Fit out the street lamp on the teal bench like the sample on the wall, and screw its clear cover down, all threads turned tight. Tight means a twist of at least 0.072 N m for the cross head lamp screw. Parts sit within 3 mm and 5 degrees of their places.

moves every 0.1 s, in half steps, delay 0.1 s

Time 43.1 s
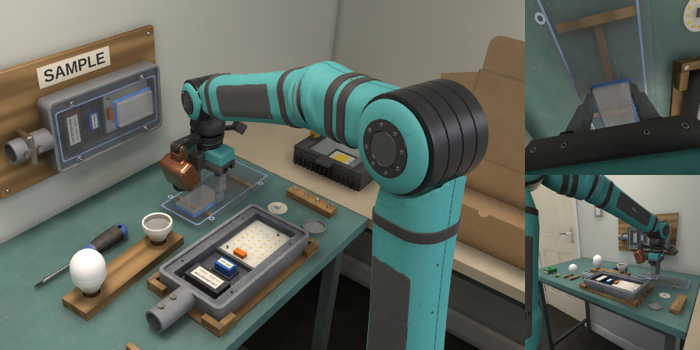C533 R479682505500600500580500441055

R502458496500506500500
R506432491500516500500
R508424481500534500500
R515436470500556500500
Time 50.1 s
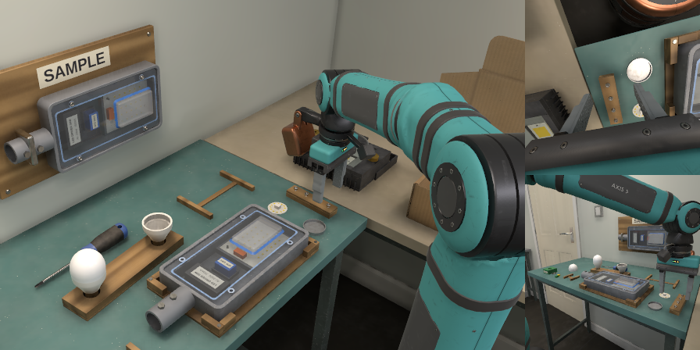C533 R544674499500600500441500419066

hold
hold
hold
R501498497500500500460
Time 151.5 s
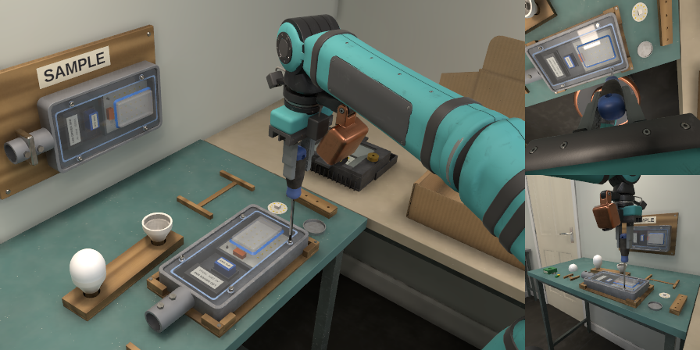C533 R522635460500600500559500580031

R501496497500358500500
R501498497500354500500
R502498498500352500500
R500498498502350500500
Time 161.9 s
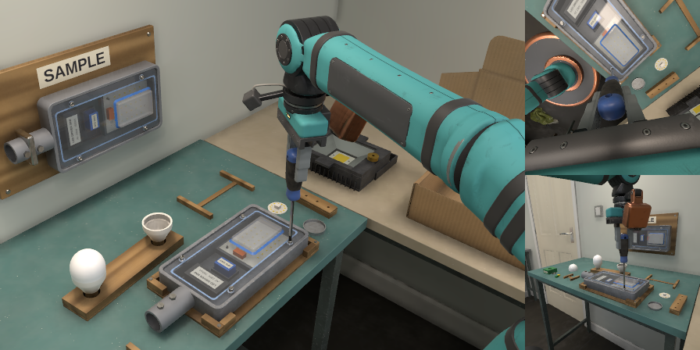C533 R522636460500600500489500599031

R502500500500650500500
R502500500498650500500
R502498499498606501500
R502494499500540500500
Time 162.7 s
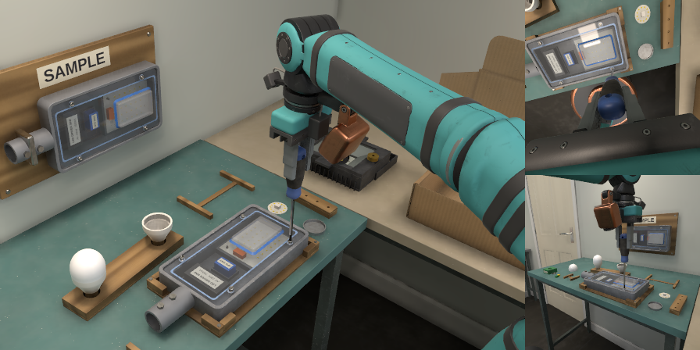C533 R522635460500600500552500586031

R501496497500354500500
R501498498500352500500
R500498498500352500500
R500498498502352500500
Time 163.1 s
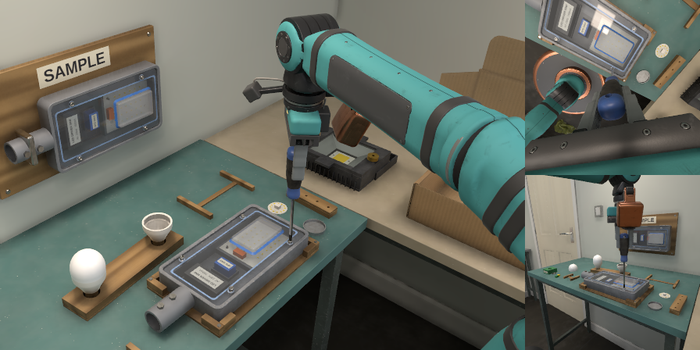C533 R522635460500600499485501599031

R501498496502352501500
R502496497502352501500
R503496497500350500500
R502498499500350500500
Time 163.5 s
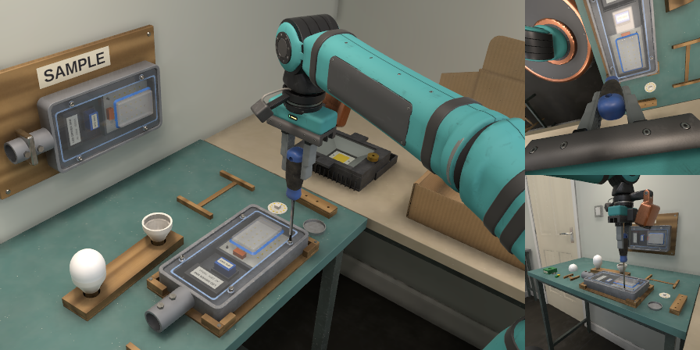C533 R522635460500600500418500557031

R501498497500350500500
R502498498500350500500
R502498498500350500500
R502498498500352500500
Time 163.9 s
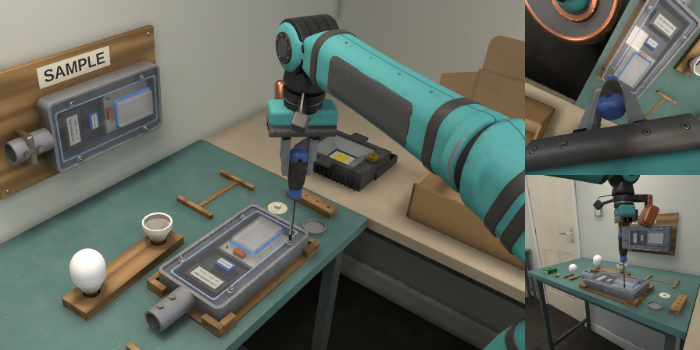C533 R522635460500600500402500479031

R503498499499352502500
R502498497499352502500
R501496499500350500500
R502496499500350500500
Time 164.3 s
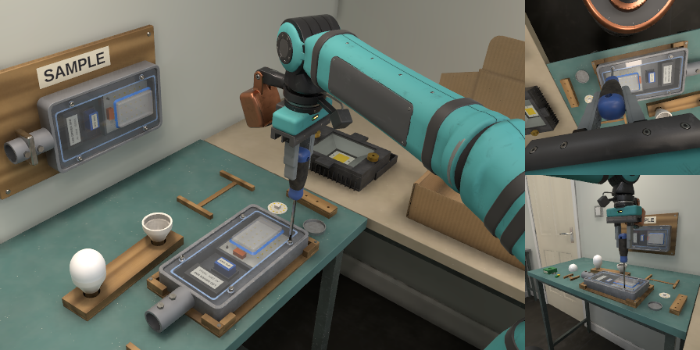C533 R522635460500600500448500415031

R502496499500350500500
R502498498500350500500
R500500498500350500500
R501504498500352500500
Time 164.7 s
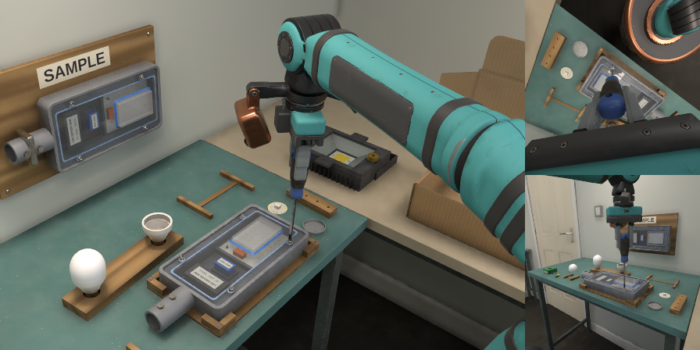C533 R522635460500600500536500407031

R501506498500372500500
R501504498498414499500
hold
hold
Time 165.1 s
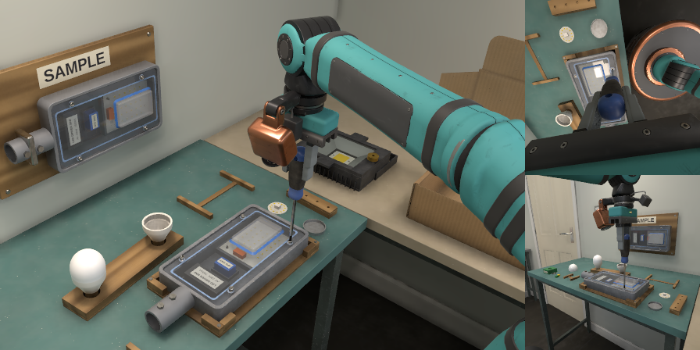C533 R522636460500600500583500444031

hold
R501500497500498500500
hold
hold
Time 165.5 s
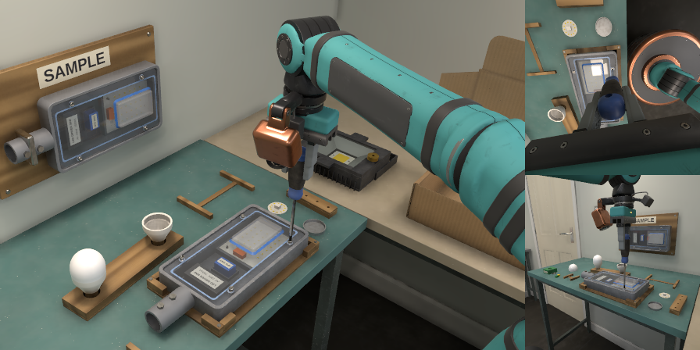C533 R522636460500600500587500451031

R502500499500524500500
R502500499500550500500
R502500499500588500500
R500500497500618500500
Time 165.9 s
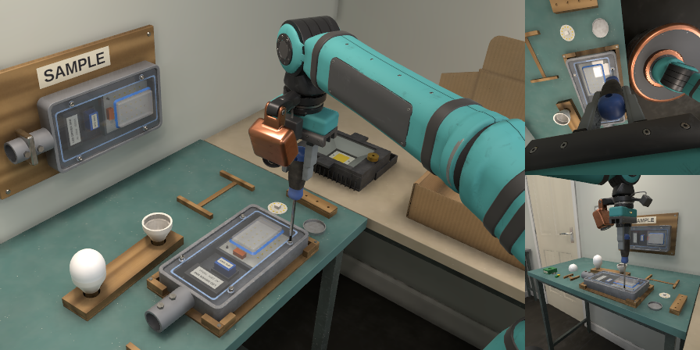C533 R522636460500600500575500434031

R500500497500638500500
R503500497500646500500
R502500496500650500500
R501500496500650500500
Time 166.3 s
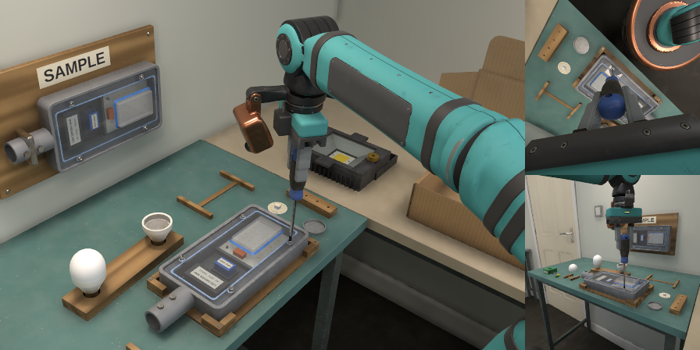C533 R522636460500600500519500402031

R500500496500650500500
R500500498500650500500
R501500497500650500500
R501500497500650500500
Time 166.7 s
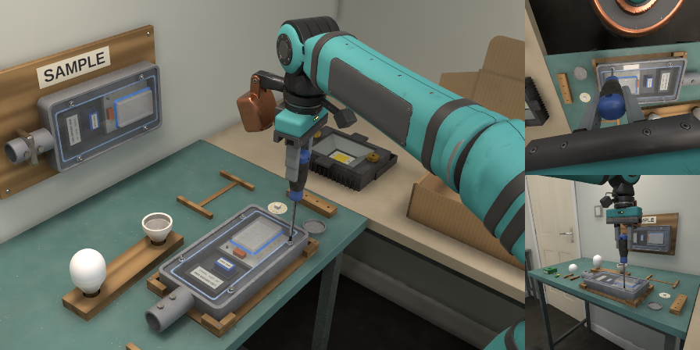C533 R522636460500600500434500425031

R500500497500650500500
R500500497500650500500
R499500497500650500500
R500500498500650500500
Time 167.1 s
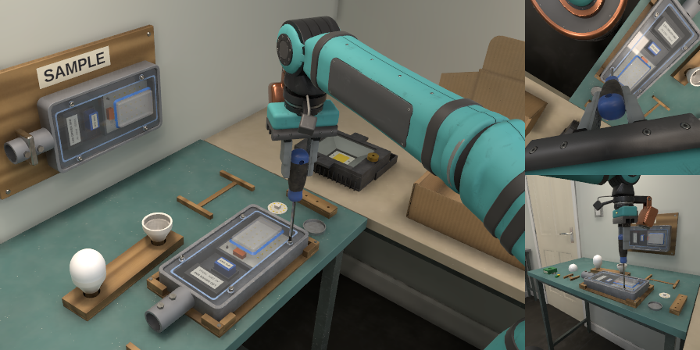C533 R522636460500600500400500497031

R500500498500650500500
R500500498498650500500
R500500500498650501500
R500500500500650500500
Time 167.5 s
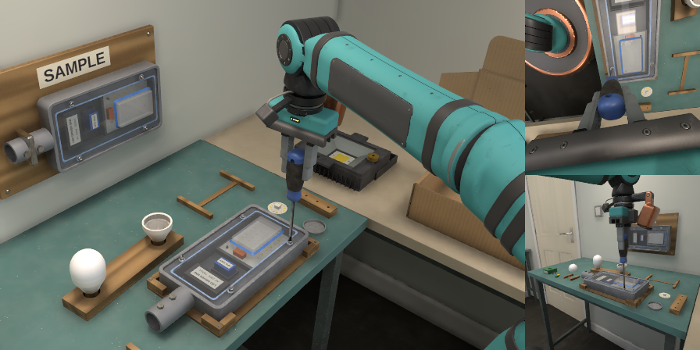C533 R522636460500600500429500571031

R500500500500650500500
R501500498500650500500
R501500498500650500500
R500500498500650500500
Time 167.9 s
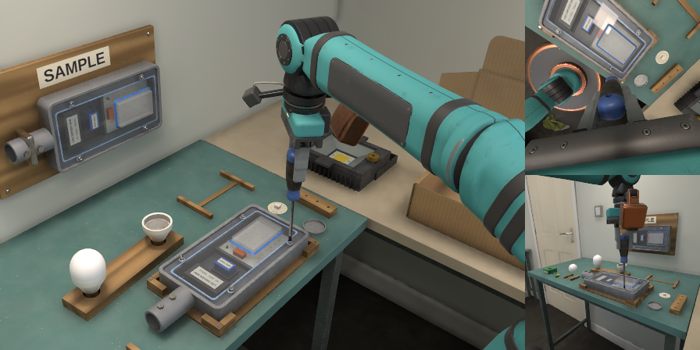C533 R522636460500600500493500600031

R502500498500650500500
R502500500498646500500
R502498499498594501500
R502494499498526501500
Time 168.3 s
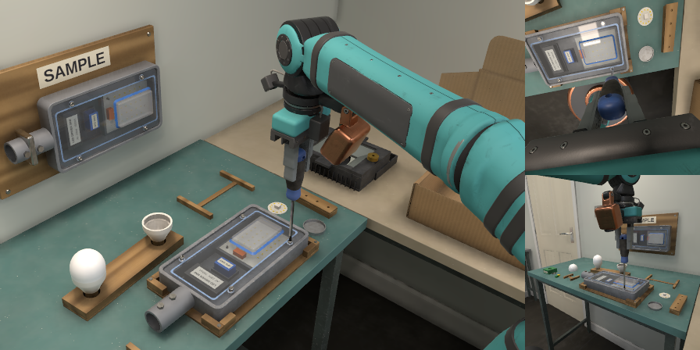C533 R522636460500600500571500570031

R501492499500452500500
R500492497500400500500
R500494497500370500500
R501496497500356500500
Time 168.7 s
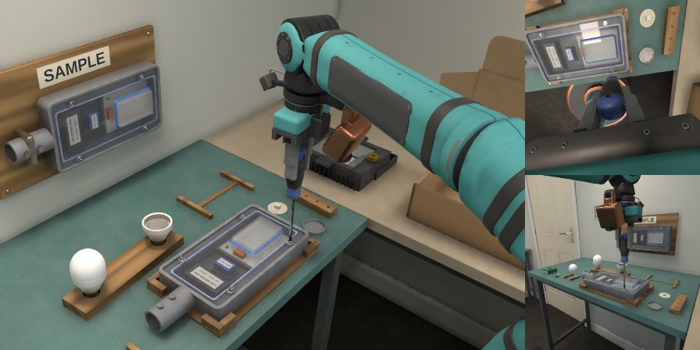C533 R522635460500600500540500592031

R501496497500352500500
R502498498500352502500
R500498498502352500500
R500498498502352500500
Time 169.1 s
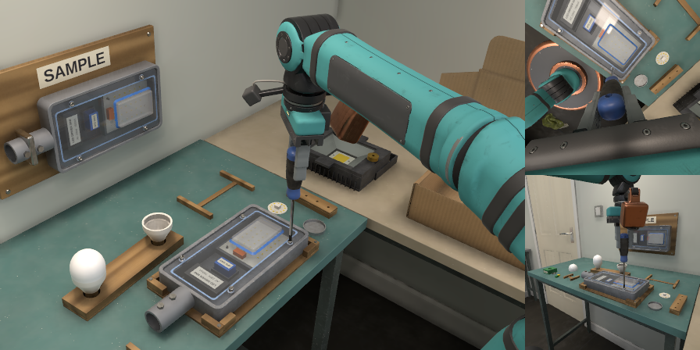C533 R522635460500600499462501592031

R502498496502350501500
R502498497500350500500
R503498497500350500500
R501496497500350500500
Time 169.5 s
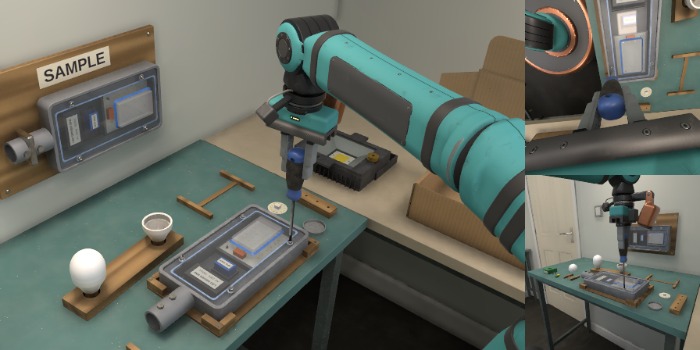C533 R522636460500600500411500545031

R501496497500352500500
R502496498500352502500
R502498498500352502500
R502498499500350502500
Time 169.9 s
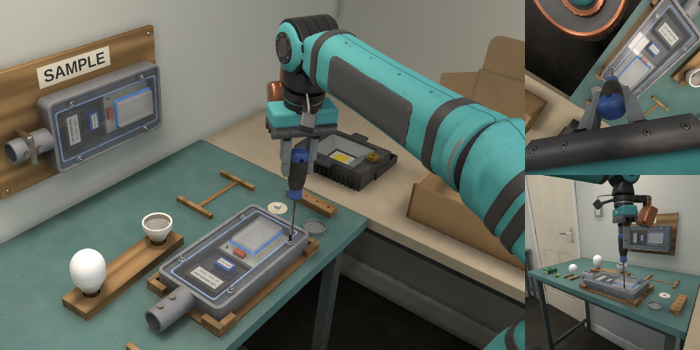C533 R522635460500600500410500457031

R503498499500350500500
R501498498500350500500
R502498499500350500500
R502498499500350500500
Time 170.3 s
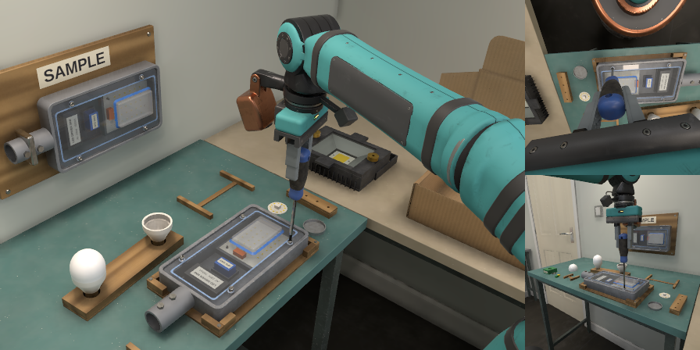C533 R522635460500600500461500408031

R502498499500350500500
R502498498500352500500
R500500498500352500500
R501504498500352500500
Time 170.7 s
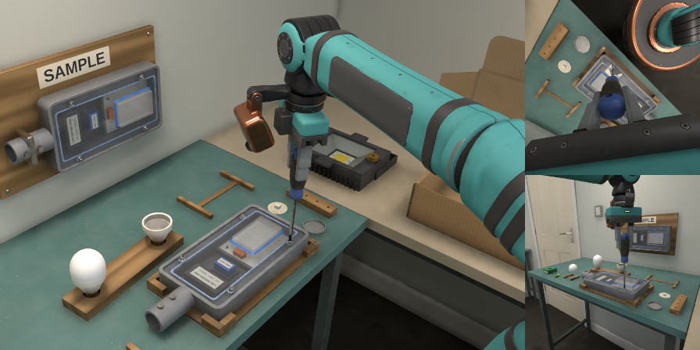C533 R522636460500600500549500413031

R501504498500394500500
R501504498500460500500
R502500499500534500500
R500500497500592500500
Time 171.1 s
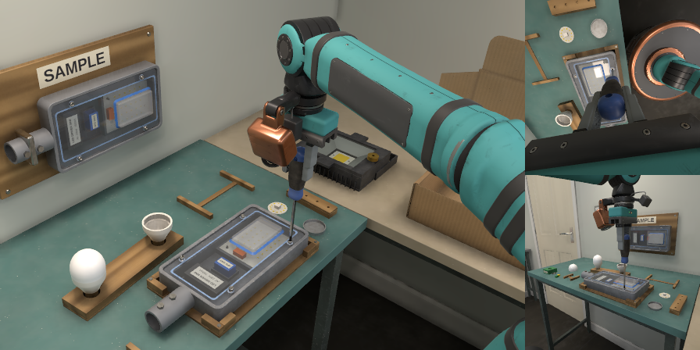C533 R522636460500600500579500439031

R500500497500626500500
R500500497500642500500
R501500498500648500500
R501500498500650500500
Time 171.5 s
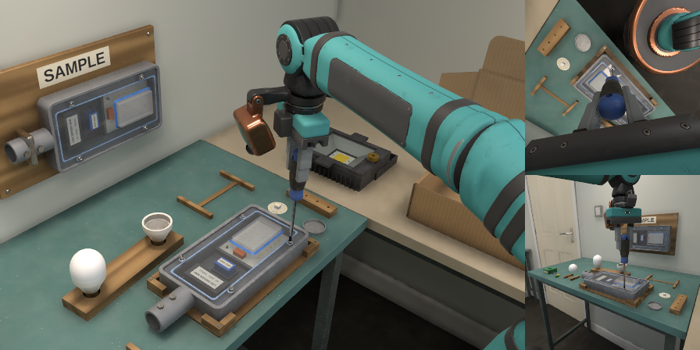C533 R522636460500600500517500401031

R500500498500650500500
R502500496500650500500
R501500498500650500500
R501500497500650500500
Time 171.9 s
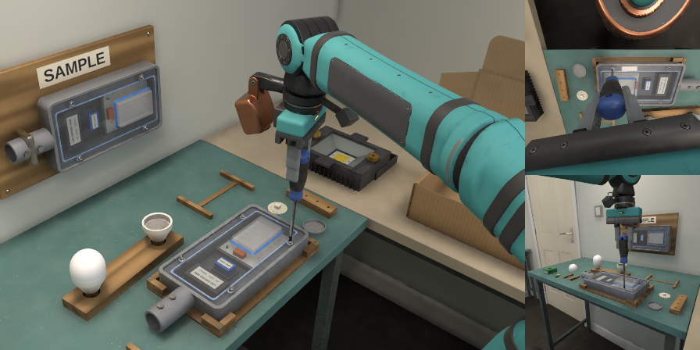C533 R522636460500600500440500420031

R500500497500650500500
R500500497500650500500
R499500497500650500500
R499500497500650500500
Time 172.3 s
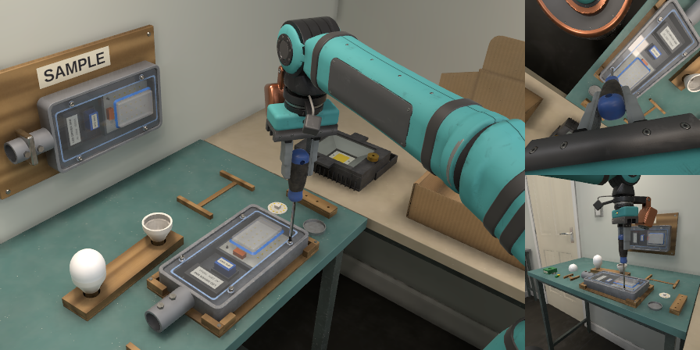C533 R522636460500600500401500490031

R500500498500650500500
R500500498500650500500
R499500498500650500500
R499500498500648500500
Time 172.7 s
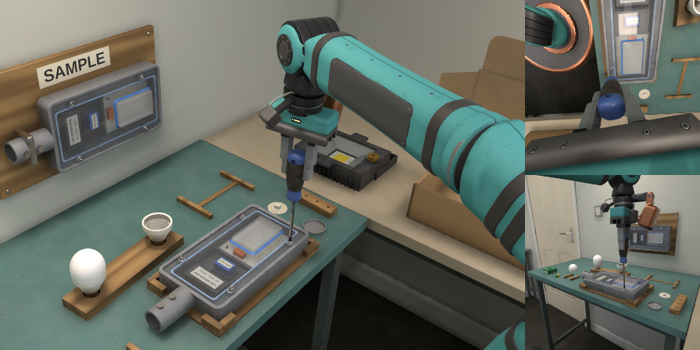C533 R522636460500600500424500565031

R500500500500648500500
R500500500499648502500
R500500500499650502500
R500500498500650500500
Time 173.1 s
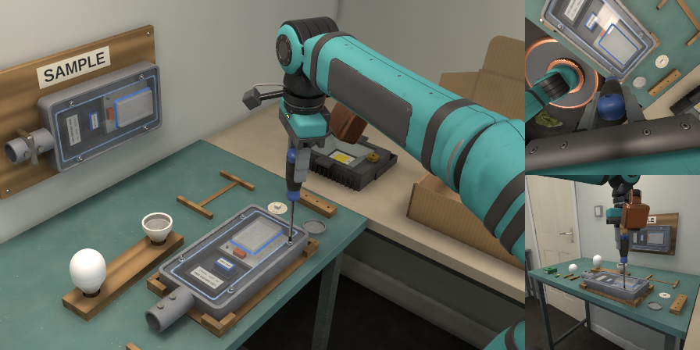C533 R522636460500600500485500599031

R502500498500650500500
R502500498500650500500
R502500499498628501500
R502500499498586501500
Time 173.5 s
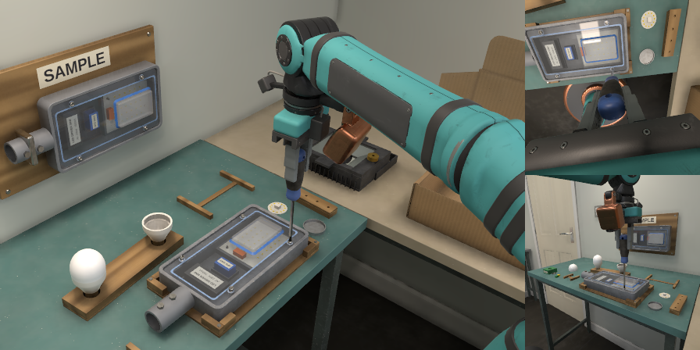C533 R522636460500600500562500579031

hold
hold
hold
hold
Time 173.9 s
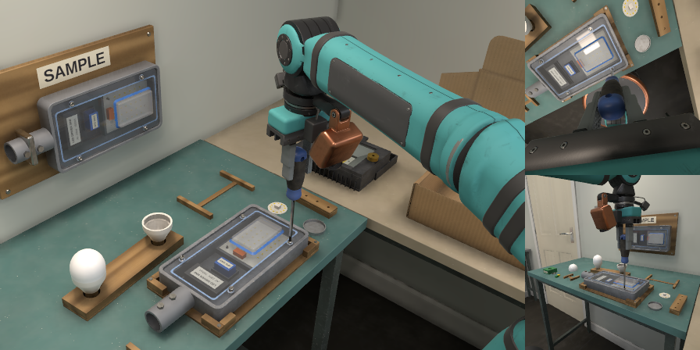C533 R522636460500600500581500559031

R501500498500500500500
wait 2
R500496497500476500500
R500492497500448500500
R500492497500412500500
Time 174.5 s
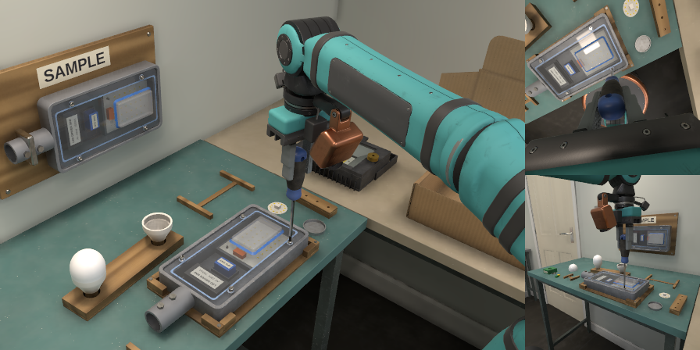C533 R522636460500600500578500562031

R500492497500382500500
R501496499500364500500
R501496497500356500500
R501498497500352500500
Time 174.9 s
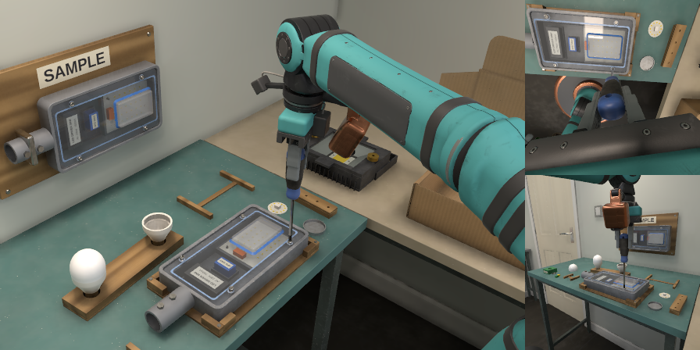C533 R522636460500600499517500598031

R502498498500352500500
R502498498502350500500
R500498498502352500500
R502496496502350501500
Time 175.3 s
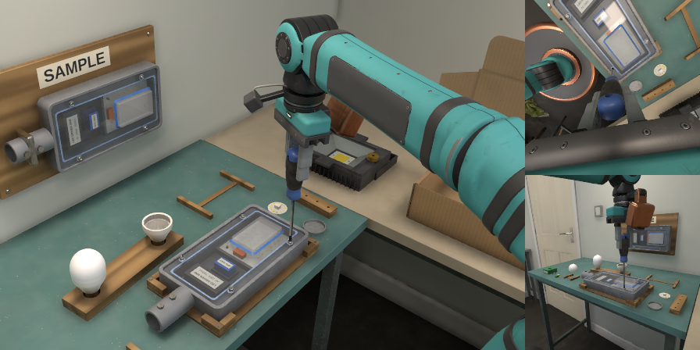C533 R522636460500600500440500580031

R501496496500352500500
R502496496500350500500
R501498497500350500500
R502498499500350500500
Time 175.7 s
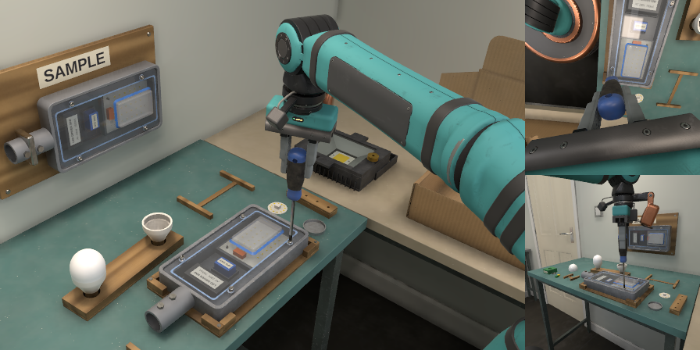C533 R522635460501600500402501522031

R502498498500352500500
R502498498500352502500
R502498499499352502500
R503498499499350502500
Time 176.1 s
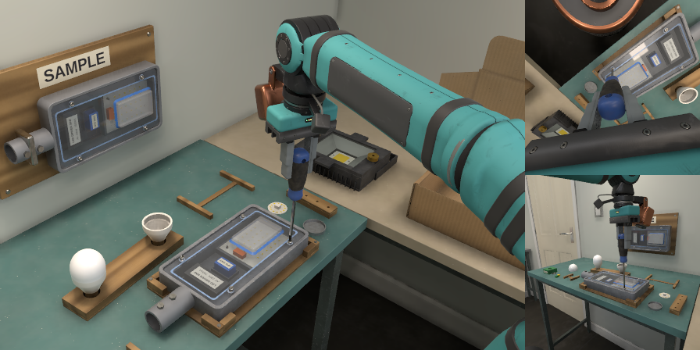C533 R522636460500600500423500436031

R501498498500350500500
R502498499500350500500
R502496499500350500500
R502496499500350500500
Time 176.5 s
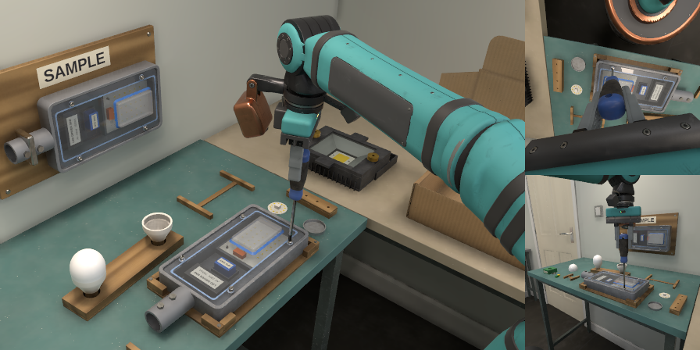C533 R522636460500600500494500400031

R502498498500350500500
R500502498500352500500
R501506498500356500500
R501506498500406500500
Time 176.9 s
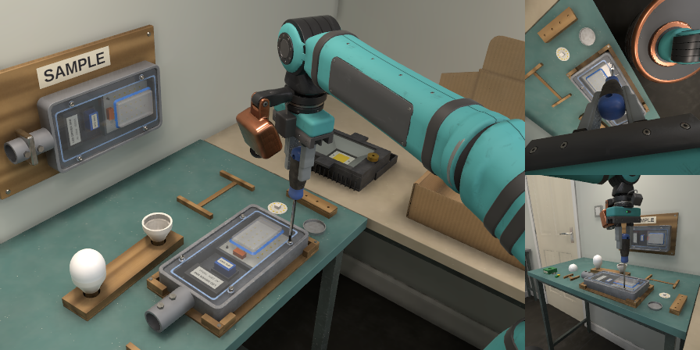C533 R522636460500600500568500427031

R501502499500474500500
R500502497500548500500
R500502497500600500500
R500500497500630500500
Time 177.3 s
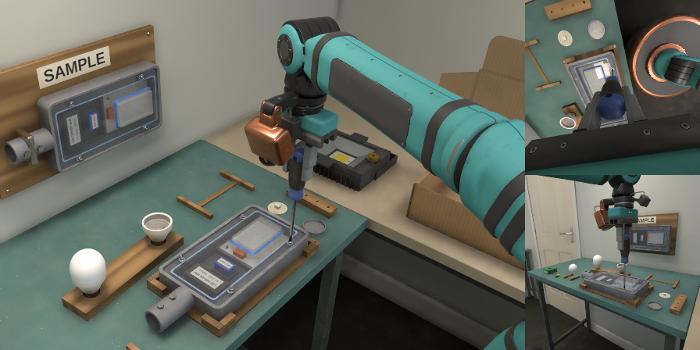C533 R522636460500600500565500424031

R501500498500642500500
R501500498500646500500
R501500498500648500500
R501500496500648500500
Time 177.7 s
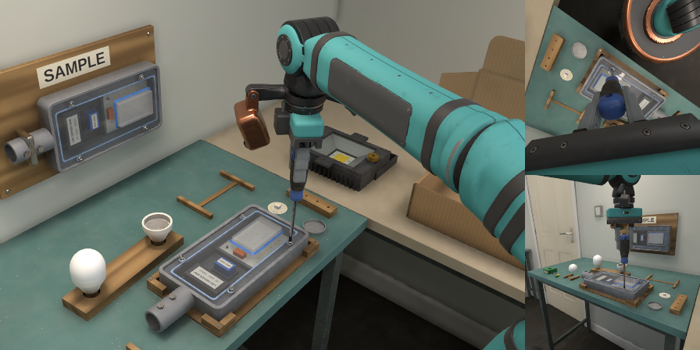C533 R522636460500600500504500400031

R500500496500650500500
R501500498500650500500
R501500497500650500500
R500500497500648500500
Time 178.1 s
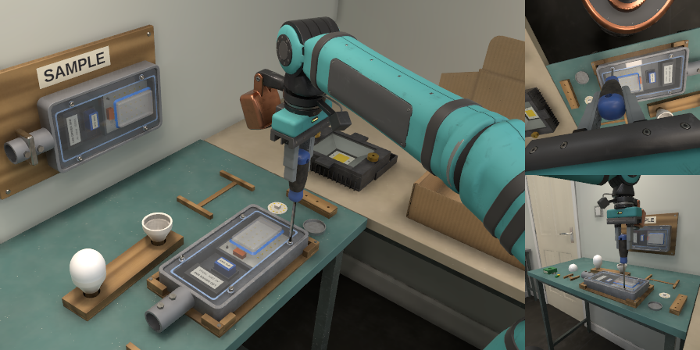C533 R522636460500600500431500428031

R500500497500648500500
R499500497500648500500
R501500498500648500500
R500500498500650500500
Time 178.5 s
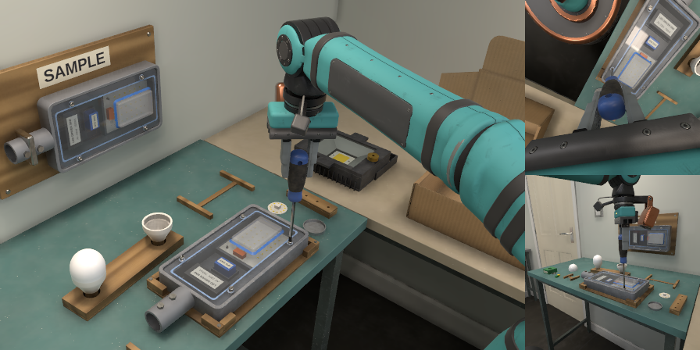C533 R522636460500600500400500510031

R500500498500650500500
R499500498500650500500
R500500500500636500500
R500500500498596501500
